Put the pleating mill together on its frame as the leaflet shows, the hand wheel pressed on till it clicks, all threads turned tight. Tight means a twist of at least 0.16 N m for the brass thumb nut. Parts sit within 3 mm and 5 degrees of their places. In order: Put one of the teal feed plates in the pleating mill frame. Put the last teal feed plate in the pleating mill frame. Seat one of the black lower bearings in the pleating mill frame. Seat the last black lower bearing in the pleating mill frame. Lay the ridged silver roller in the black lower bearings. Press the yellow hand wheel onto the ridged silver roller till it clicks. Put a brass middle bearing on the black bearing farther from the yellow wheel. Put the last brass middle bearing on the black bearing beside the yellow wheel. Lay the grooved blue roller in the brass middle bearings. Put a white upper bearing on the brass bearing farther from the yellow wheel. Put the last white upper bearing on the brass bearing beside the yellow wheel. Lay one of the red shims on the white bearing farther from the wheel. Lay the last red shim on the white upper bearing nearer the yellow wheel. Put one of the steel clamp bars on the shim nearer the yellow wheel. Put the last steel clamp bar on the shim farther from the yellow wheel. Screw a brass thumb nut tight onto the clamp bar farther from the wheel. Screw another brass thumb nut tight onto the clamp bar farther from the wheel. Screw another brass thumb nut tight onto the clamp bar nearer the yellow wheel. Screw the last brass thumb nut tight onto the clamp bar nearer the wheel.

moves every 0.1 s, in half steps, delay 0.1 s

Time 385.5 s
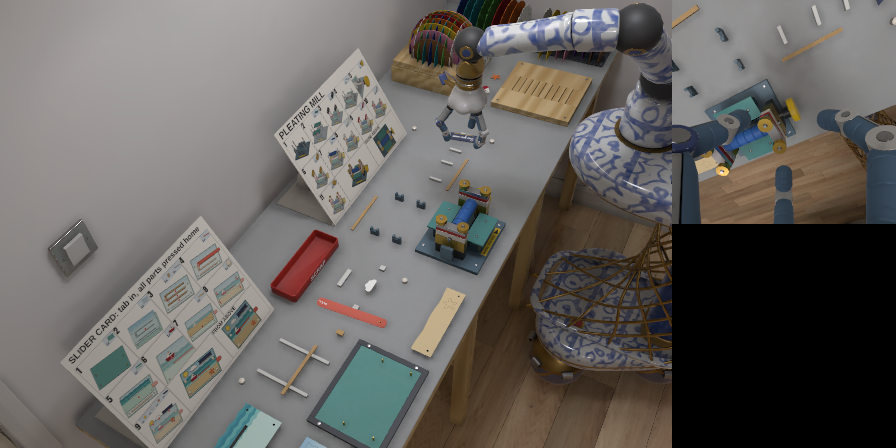C547 R557762562500600500600500504069t500457646i537521646m463521647e632681535

hold
hold
hold
hold
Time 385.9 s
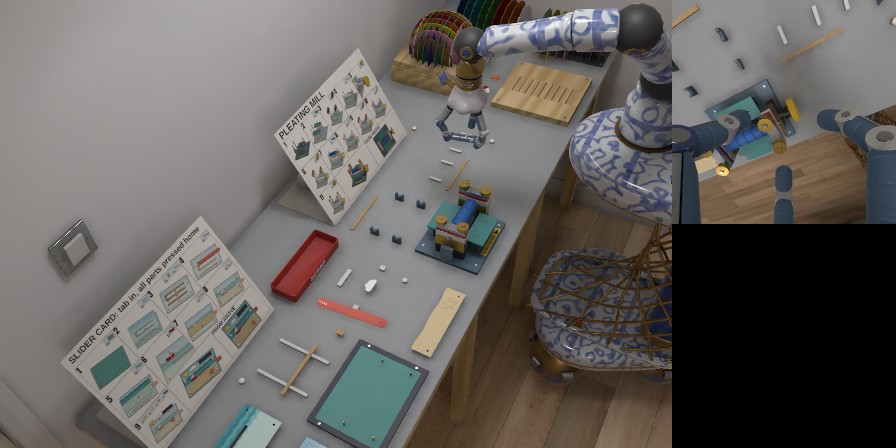C547 R557762562500600500600500504069t500457646i537521646m463521647e632681535

hold
hold
hold
hold
